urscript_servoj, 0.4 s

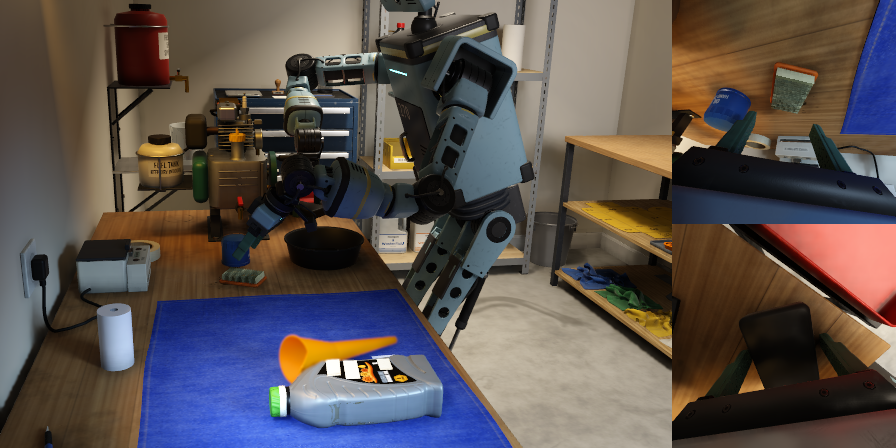R joints 108 24 -125 111 -106 58 137, 377 -107 794, 0 0 -100, -71 -71 0, 95. L joints 44 34 -1 82 50 -77 150, 591 421 858, 50 -26 -82, 45 89 0, 75. Torso joints 461. Base. Camera 685 1890 1353, -19 -94 -29, -98 19 2
servoj([1.8818, 0.4159, -2.1767, 1.9358, -1.8520, 1.0121, 2.3978]) # right
rq_move(35) # right
servoj([0.7754, 0.5956, -0.0200, 1.4289, 0.8745, -1.3524, 2.6215]) # left
rq_move(82) # left
set_torso([0.461])
set_base([0.000, 0.000, 0.0000])

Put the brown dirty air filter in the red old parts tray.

servoj([1.9504, 0.4460, -2.1356, 1.9987, -1.7773, 1.0621, 2.3564]) # right
set_base([0.000, 0.000, -0.0002])
